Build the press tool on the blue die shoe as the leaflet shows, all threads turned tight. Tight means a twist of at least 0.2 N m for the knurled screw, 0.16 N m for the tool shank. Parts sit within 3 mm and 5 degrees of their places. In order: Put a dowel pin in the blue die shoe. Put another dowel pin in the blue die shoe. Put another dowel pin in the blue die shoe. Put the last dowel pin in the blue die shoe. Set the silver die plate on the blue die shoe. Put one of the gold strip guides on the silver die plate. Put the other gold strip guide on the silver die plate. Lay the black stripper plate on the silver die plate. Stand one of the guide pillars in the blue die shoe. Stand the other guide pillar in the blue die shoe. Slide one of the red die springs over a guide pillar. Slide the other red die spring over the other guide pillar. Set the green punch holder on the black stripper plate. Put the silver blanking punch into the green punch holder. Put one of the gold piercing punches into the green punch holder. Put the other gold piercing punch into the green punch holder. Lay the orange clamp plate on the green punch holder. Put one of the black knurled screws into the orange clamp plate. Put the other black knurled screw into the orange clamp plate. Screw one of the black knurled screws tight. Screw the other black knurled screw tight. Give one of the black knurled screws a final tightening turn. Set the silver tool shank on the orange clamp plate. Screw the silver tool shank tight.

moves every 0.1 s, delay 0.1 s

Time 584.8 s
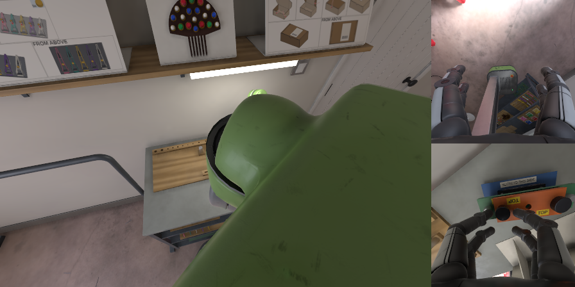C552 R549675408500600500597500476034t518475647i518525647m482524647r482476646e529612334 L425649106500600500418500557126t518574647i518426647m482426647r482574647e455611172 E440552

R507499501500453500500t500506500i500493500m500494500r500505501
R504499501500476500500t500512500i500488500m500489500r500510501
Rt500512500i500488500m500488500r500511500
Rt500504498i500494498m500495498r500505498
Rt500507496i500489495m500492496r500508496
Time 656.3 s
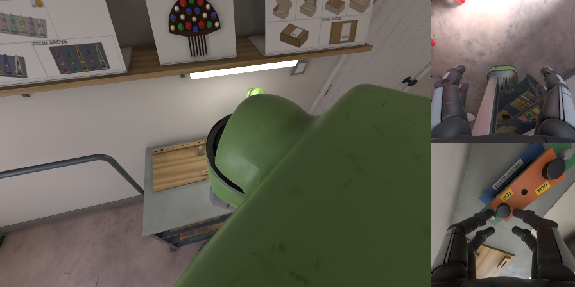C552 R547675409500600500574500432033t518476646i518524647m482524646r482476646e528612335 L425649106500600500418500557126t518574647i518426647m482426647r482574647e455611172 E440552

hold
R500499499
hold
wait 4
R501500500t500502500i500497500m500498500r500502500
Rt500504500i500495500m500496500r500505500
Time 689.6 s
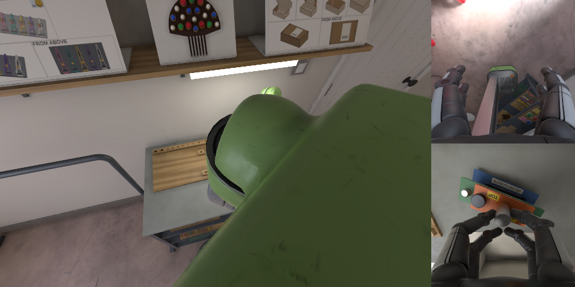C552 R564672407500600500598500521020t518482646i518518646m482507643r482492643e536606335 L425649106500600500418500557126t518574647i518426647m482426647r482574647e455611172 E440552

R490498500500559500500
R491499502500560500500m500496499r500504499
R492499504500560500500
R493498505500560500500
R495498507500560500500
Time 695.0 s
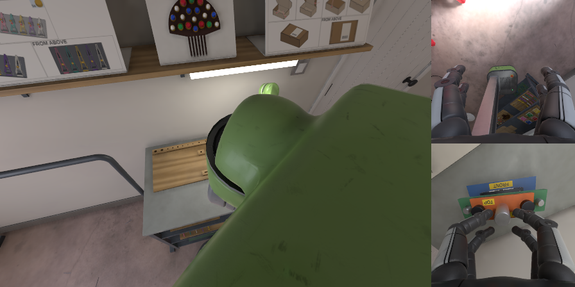C552 R563672416500600500401500510034t518475647i518525647m482524647r482475647e537606343 L425649106500600500418500557126t518574647i518426647m482426647r482574647e455611172 E440552

R491499496500440500500
R491499495500440500500
R492500493500440500500
R494499491500440500500
R497499490500440500500
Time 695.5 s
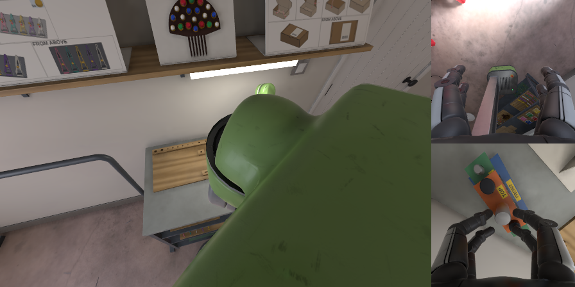C552 R559672414500600500447500415034t518475647i518525647m482524647r482475647e535608341 L425649106500600500418500557126t518574647i518426647m482426647r482574647e455611172 E440552

R499499490500440500500
R501499490500440500500
R502499490500440500500
R504500491500439500500
R506500492500439500500
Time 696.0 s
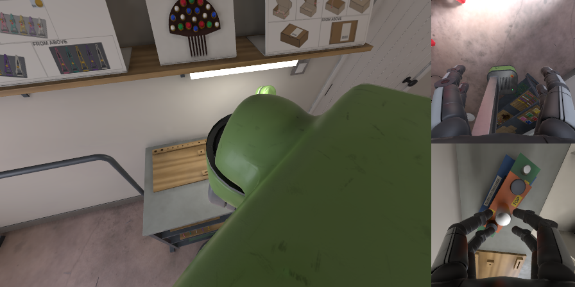C552 R559672409500600500553500415034t518475647i518525647m482524647r482475647e533610337 L425649106500600500418500557126t518574647i518426647m482426647r482574647e455611172 E440552

R507499494500440500500
R508499495500440500500
R509499497500440500500
R509499499500444500500t500504500i500497500m500496500r500503500
R505499500500465500500t500510500i500491500m500491500r500508500
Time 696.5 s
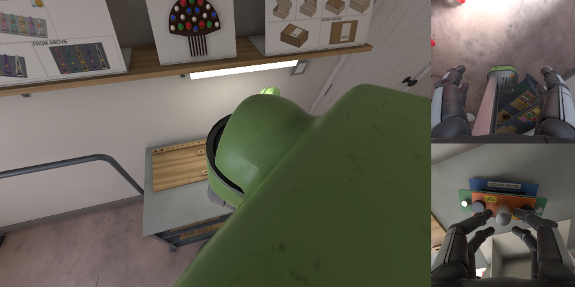C552 R563672407500600500600500509034t518475647i518525647m482524647r482475647e535607335 L425649106500600500418500557126t518574647i518426647m482426647r482574647e455611172 E440552

R501499500500487500500t500512500i500488500m500488500r500512500
Rt500503499i500496499m500496499r500504499
R500499499t500506497i500491496m500492496r500507497
Rt500509495i500485493m500489494r500510495
R499499499500504500500t500511496i500484494m500488495r500511496
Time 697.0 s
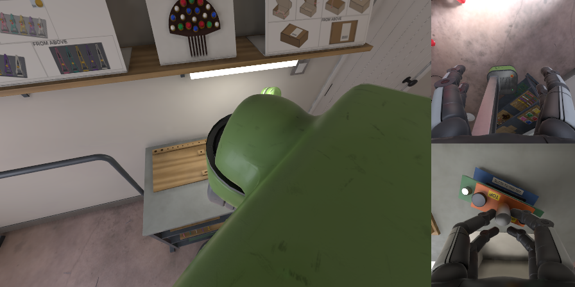C552 R564672407500600500595500530021t518482647i518519647m482513645r482485645e536606335 L425649106500600500418500557126t518574647i518426647m482426647r482574647e455611172 E440552

R496499499500525500500t500511496i500484494m500491497r500509497
R493498499500547500500m500496499
R491498500500558500500
R491499502500560500500
R492498504500560500500
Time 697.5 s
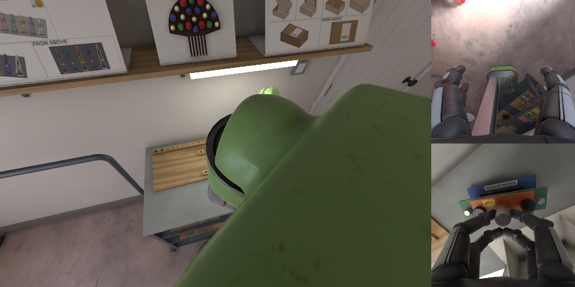C552 R561672407500600500593500463019t518483646i518518646m482506642r482493643e535608335 L425649106500600500418500557126t518574647i518426647m482426647r482574647e455611172 E440552

R493498505500560500500
R494498507500560500500
R496498507500560500500
R498498508500560499500
R500498508500561499500
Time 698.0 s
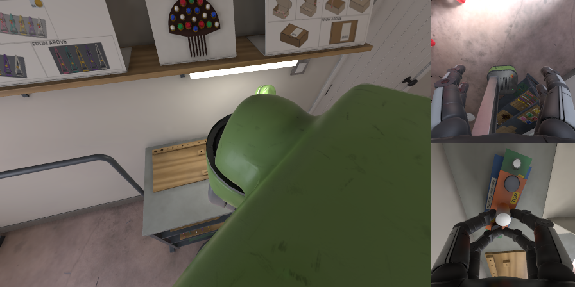C552 R558672411500600500508500400019t518483646i518518646m482506642r482493643e534610338 L425649106500600500418500557126t518574647i518426647m482426647r482574647e455611172 E440552

R502498507501561500500
R504498507501560500500
R506498506500560500500
R507498504500560500500
R508498502500560500500
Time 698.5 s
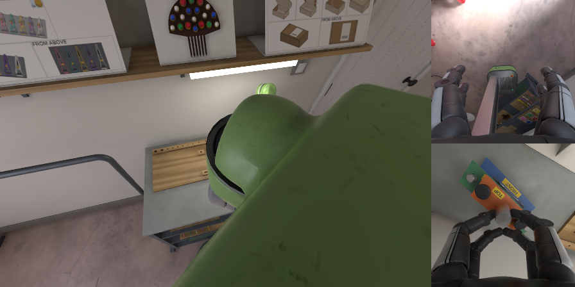C552 R560672415500600500414499449019t518483646i518518646m482506642r482493643e535608342 L425649106500600500418500557126t518574647i518426647m482426647r482574647e455611172 E440552

R508498500500560499500
R508498498500561499500
R508498496500561500500
R508498495500561500500
R506498493500560500500
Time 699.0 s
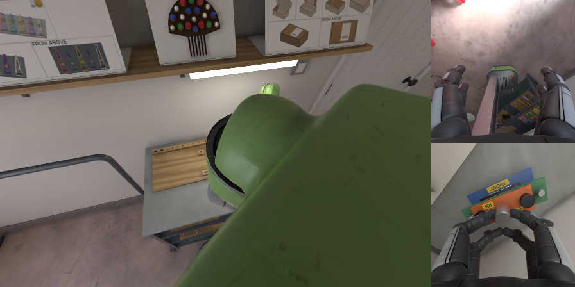C552 R565672415500600500417500555019t518483647i518518646m482506642r482493643e537607343 L425649106500600500418500557126t518574647i518426647m482426647r482574647e455611172 E440552

R504498492500560500500
R503498491500560500500
R501498490500560500500
R499498490500560500500
R497498490500560500500
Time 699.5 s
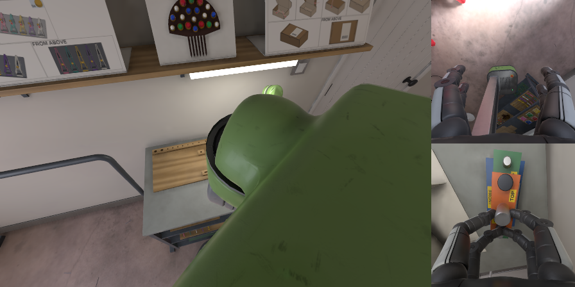C552 R567672411500600500502500600019t518482647i518518646m482506642r482493643e538611340 L425649106500600500418500557126t518574647i518426647m482426647r482574647e455611172 E440552

R495498491500556500500
R496498495500536500500
hold
R499498499500502500500
hold
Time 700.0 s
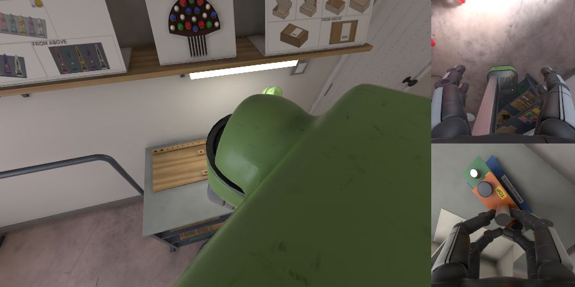C552 R565672408500600500570500571019t518482647i518518646m482506642r482493643e537615337 L425649106500600500418500557126t518574647i518426647m482426647r482574647e455611172 E440552

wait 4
Rt500509497i500489496r500502499
Rt500503499i500496499m500499500r500501500
Rt500499500i500501500m500501500r500499500
R500498499t500499500i500501500r500499500
Rt500498500i500502500m500502500r500498500
Rt500498500i500502500m500503500r500497500
Rt500494500i500505500m500509501r500492501
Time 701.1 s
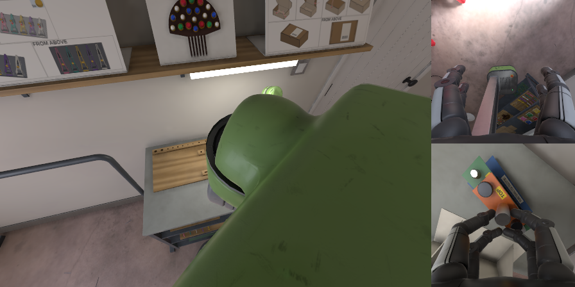C552 R566672408500600500570500571024t518480647i518520647m482507643r482491643e537615337 L425649106500600500418500557126t518574647i518426647m482426647r482574647e455611172 E440552

Rt500495500m500513503r500489503
Rt500497500i500503500m500513503r500489503
Rm500510503r500492503
R500499499500496500500r500495501
R502499502500475500500m500503501
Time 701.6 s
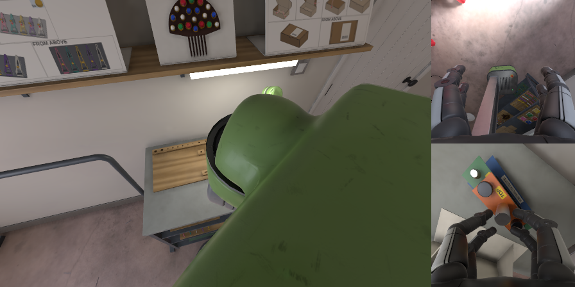C552 R566672408500600500570500572033t518475647i518524647m482522646r482478646e537615337 L425649106500600500418500557126t518574647i518426647m482426647r482574647e455611172 E440552

R503499505500453500500m500502500r500498500
R503499507500443500500
R502499508500440500500m500501500
R499499509500440501500
R497499508500440501500
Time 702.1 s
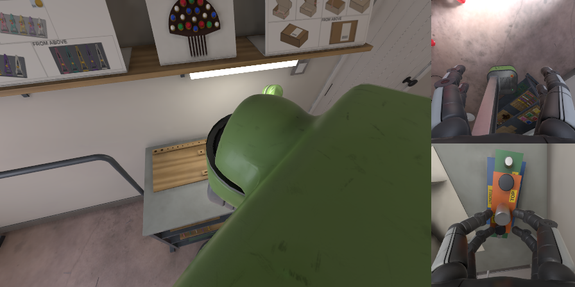C552 R567672412500600499487501599033t518475647i518524647m482524646r482476646e538611340 L425649106500600500418500557126t518574647i518426647m482426647r482574647e455611172 E440552

R495498507501440500500
R494498506501440500500
R492499504500440500500
R491498503500440500500
R490499500500440500500
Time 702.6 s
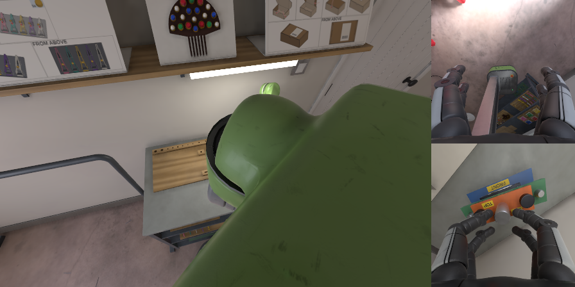C552 R564672416500600499405500532033t518475647i518524647m482524646r482476646e538606344 L425649106500600500418500557126t518574647i518426647m482426647r482574647e455611172 E440552

R491499498501440500500
R491499496500440500500
R492499494500440500500
R493499493500439500500
R494499492500440500500
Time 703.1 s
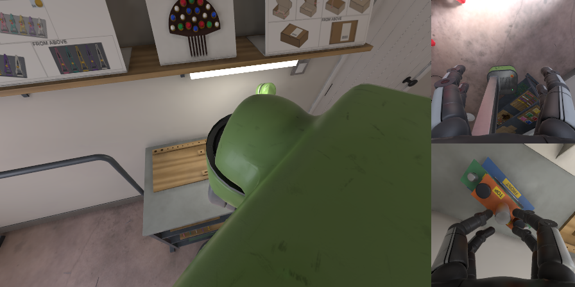C552 R559672414500600500430500429033t518475647i518524647m482524646r482476646e535607342 L425649106500600500418500557126t518574647i518426647m482426647r482574647e455611172 E440552

R496499491500440500500
R499499489500440500500
R501499489500440500500
R502499490500440500500
R504500491500440500500
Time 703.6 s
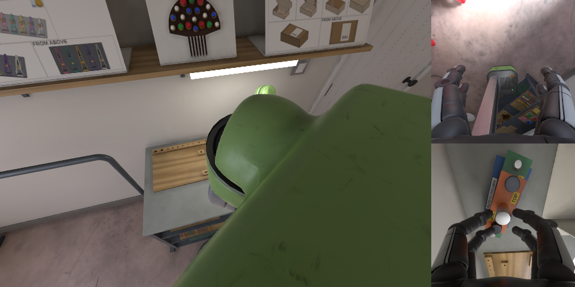C552 R558671410500600500533500405033t518475647i518524647m482524646r482476646e533610337 L425649106500600500418500557126t518574647i518426647m482426647r482574647e455611172 E440552

R506500492500440500500
R507499494500440500500
R508499495500440500500
R509499497500439500500
R509499499500444500500t500504499i500497499m500498500r500502500
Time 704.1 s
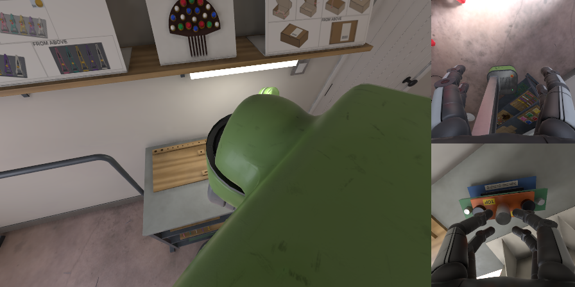C552 R562672407500600501599500488033t518475647i518524647m482524646r482476646e535608334 L425649106500600500418500557126t518574647i518426647m482426647r482574647e455611172 E440552

R505499501500465500500t500510499i500491499m500492500r500508500
R502499500500487500500t500512500i500488500m500488500r500512500
Rt500501500i500498500m500498500r500502500
Rt500503498i500494498m500495498r500505498
Rt500508496i500488495m500492496r500508496
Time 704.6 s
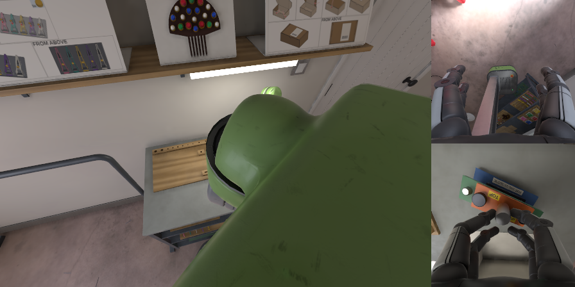C552 R564671407500600500595500531022t518481647i518519647m482517647r482484646e536606335 L425649106500600500418500557126t518574647i518426647m482426647r482574647e455611172 E440552

R499500499500504500500t500510496i500486494m500489495r500511495
R496499498500525500500t500511496i500485494m500489496r500510496
R492499498500547500500t500511496i500485495
R490499500500558500500m500497499
R491499502500560500500
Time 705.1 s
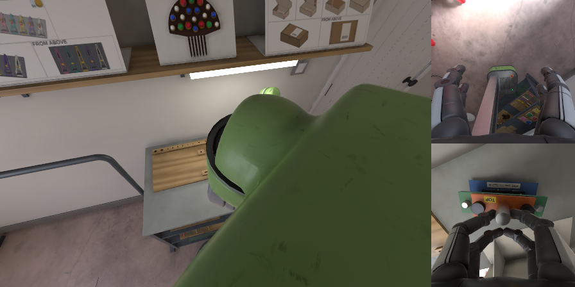C552 R562672407500600500599500484019t518483646i518518646m482506642r482493642e535607335 L425649106500600500418500557126t518574647i518426647m482426647r482574647e455611172 E440552

R492499504500560500500
R493499505500560500500
R494499506500560500500
R496499508500560500500
R498499508500560500500
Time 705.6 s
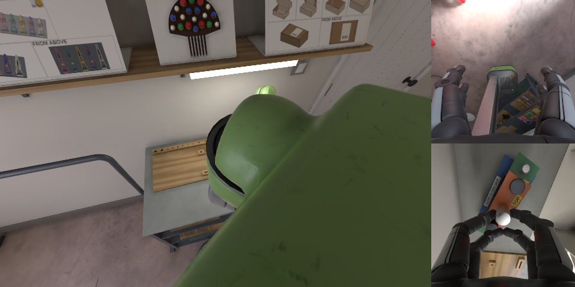C552 R558672410500600500530500405019t518483646i518518646m482507642r482493642e533610336 L425649106500600500418500557126t518574647i518426647m482426647r482574647e455611172 E440552

R500498508500561500500
R502498508500561500500
R504499507501560500500
R506498506501560500500
R507498504500560500500
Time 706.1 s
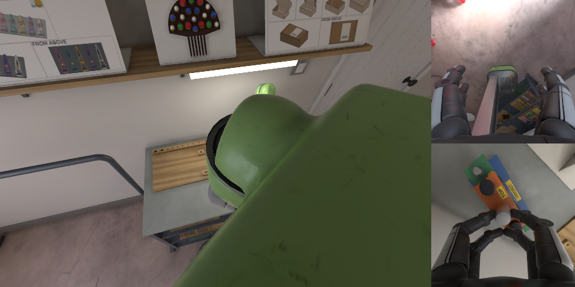C552 R559672414500600500435500424019t518483646i518518646m482507642r482493642e534608341 L425649106500600500418500557126t518574647i518426647m482426647r482574647e455611172 E440552

R508499502500560500500
R508499501500560499500
R508498499500560499500
R508498496500561500500
R508498495501561500500
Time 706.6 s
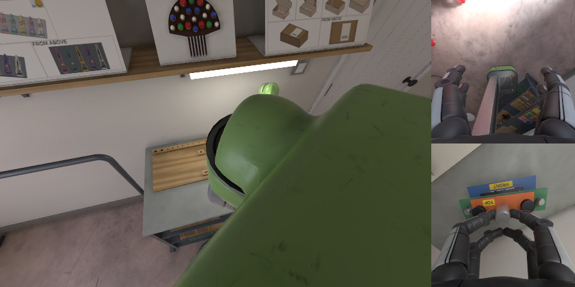C552 R563672416500600499403500524019t518482646i518518646m482507642r482493642e537606344 L425649106500600500418500557126t518574647i518426647m482426647r482574647e455611172 E440552

R506498493500560500500
R505498491500560500500
R503498491500560500500
R501498490500560500500
R499498490500561500500
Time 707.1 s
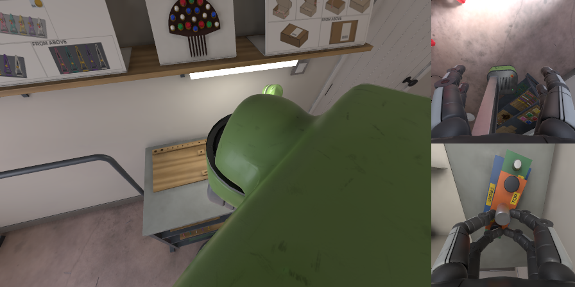C552 R567672412500600500490500600019t518482646i518518646m482507642r482493642e538610340 L425649106500600500418500557126t518574647i518426647m482426647r482574647e455611172 E440552

R497498490500561500500
R496498491500556500500
R497498495500535500500
R498498498500513500500
hold
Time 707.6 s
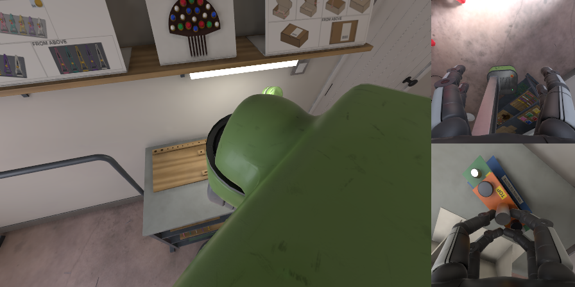C552 R566672408500600500570500571019t518482646i518518646m482507642r482493642e537615337 L425649106500600500418500557126t518574647i518426647m482426647r482574647e455611172 E440552

hold
R500498499
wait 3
R500497499
hold
hold
Rt500505499i500492498m500499500r500501500
Rt500501500i500500501m500499500r500501500
Rt500499500i500501500m500501500r500499500
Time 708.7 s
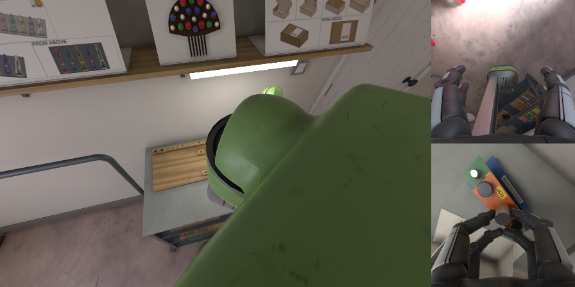C552 R566672408500600500570500571020t518482647i518518647m482507642r482493642e537615337 L425649106500600500418500557126t518574647i518426647m482426647r482574647e455611172 E440552

Rt500499500i500502500m500502500r500498500
Rt500498499i500502499m500503500r500497500
Rt500498499i500503499m500503500r500497500
Rt500495499i500505499m500510502r500490502
Rt500496500i500504500m500512503r500488503
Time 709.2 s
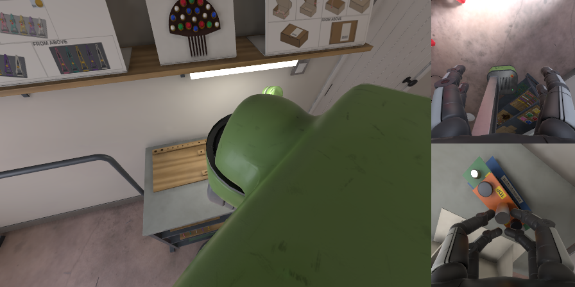C552 R566671408500600500570500571026t518479646i518521646m482510642r482490642e537615337 L425649106500600500418500557126t518574647i518426647m482426647r482574647e455611172 E440552

Rm500512503r500488503
Rm500508502r500492502
R499499499500488500500
R498499499499467498500m500503501r500498501
R497499500498451496500
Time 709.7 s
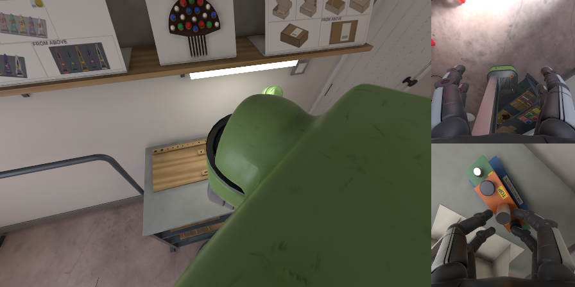C552 R566671408500600500560500580033t518475646i518524647m482523646r482477646e537615337 L425649106500600500418500557126t518574647i518426647m482426647r482574647e455611172 E440552

R496498502498446493500r500499501
R495498503499445491500
R494498502501445489500
R494498501503446489500
R496498500505446490500
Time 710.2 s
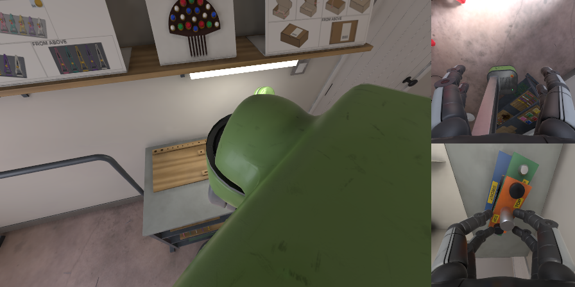C552 R564671410514599506465499594034t518475646i518525647m482524646r482476647e532618334 L425649106500600500418500557126t518574647i518426647m482426647r482574647e455611172 E440552

R497498500506446493500
R499499499505446495500
R500500499504445497500
R501500499503445499500
R503499500501445500500
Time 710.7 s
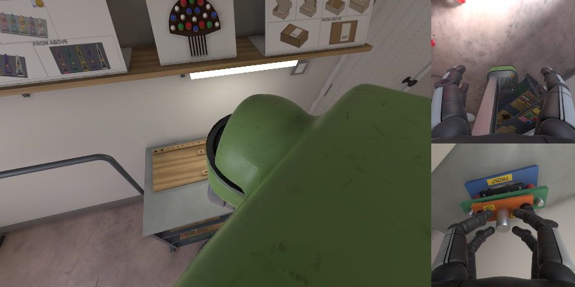C551 R562670411506596528402500520034t518475646i518525647m482524646r482476647e531626324 L425649106500600500418500557126t518574647i518426647m482426647r482574647e455611172 E440552

R503499500500445500500
R503499501500446500500
R502500501500446500500
R501499500501457501500t501504500i500495500m500495500r500505500
R500498499501478501500
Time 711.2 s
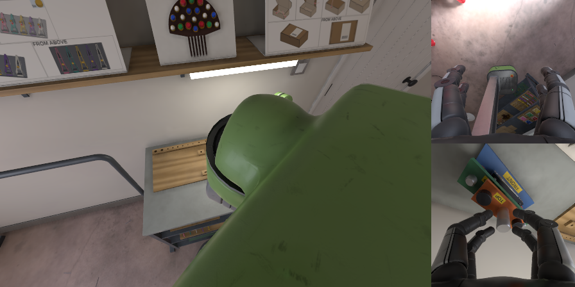C552 R563671411479596520430500429033t518475646i518525647m482524646r482476647e540619329 L425649106500600500418500557126t518574647i518426647m482426647r482574647e455611172 E440552

Rt500504500i500495500r500506500
R499498499500500499500t500504500i500495500m500495500r500506500
Rt500504500i500495500m500495500r500506500
Rt500504500i500495500r500506500
R500500499t500504500i500495500m500495500r500506500
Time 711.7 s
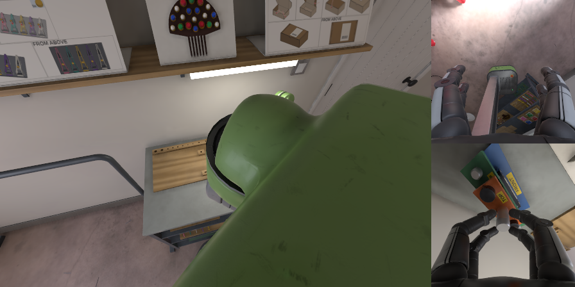C551 R563670411477596518438500422019t519482646i518517647m482517646r482484647e542616332 L425649106500600500418500557126t518574647i518426647m482426647r482574647e455611172 E440552

Rt500504500i500495500m500495500r500506500
Rt500504500i500495500m500495500r500506500
Rt500504500i500495500m500495500r500506500
Rt500504500i500495500m500495500r500506500
Rt500504500i500495500m500495500
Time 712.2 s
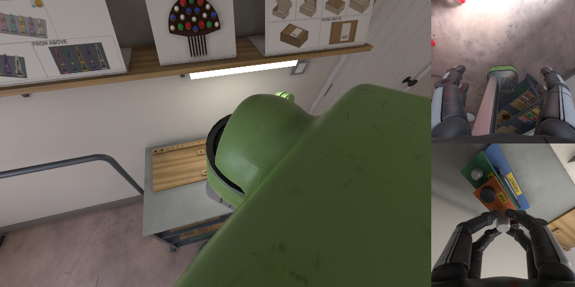C552 R563670411477596518438500422006t518488646i518510647m482510647r482492647e541616331 L425649106500600500418500557126t518574647i518426647m482426647r482574647e455611172 E440552

Rt500504500i500494500m500495500
Rt500504500i500499499
Rt500505500i500500499m500496500
Rt500504498i500491496m500492496r500509495
Rt500513493i500476488m500478488r500523487
Rt500518490i500469483m500471482r500530482
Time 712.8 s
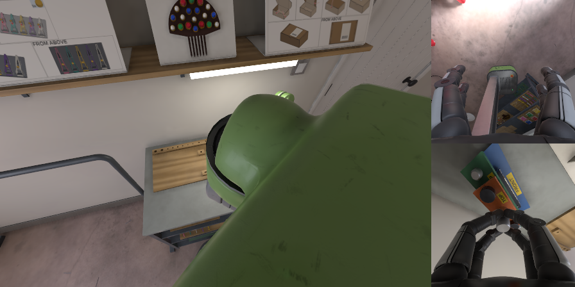C552 R563670411477596518438500422000t519494646i518508647m482506647r482494647e541616331 L425649106500600500418500557126t518574647i518426647m482426647r482574647e455611172 E440552

R500499499500511500500t500518490i500469482m500470482r500532481
R499499499500530500500t500519488i500466479m500468479r500535477
R499499499500544500500t500521487i500464476m500465476r500537474
R498499499501549500500t499522486i500463474m500464474r500539472
R498499499501550500500
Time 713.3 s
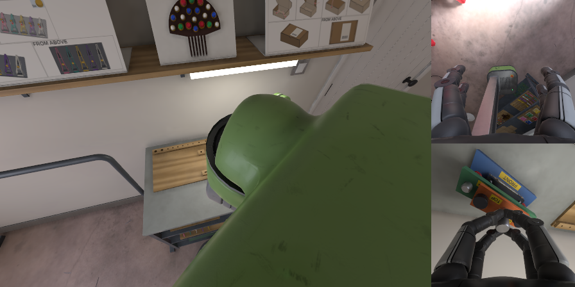C552 R563671411488596526409500459000t519496645i518506646m482505646r482495647e538621327 L425649106500600500418500557126t518574647i518426647m482426647r482574647e455611172 E440552

R498499500501550500500
R499499500501539500500t500522486
R500498499501519500500r500538472
hold
hold
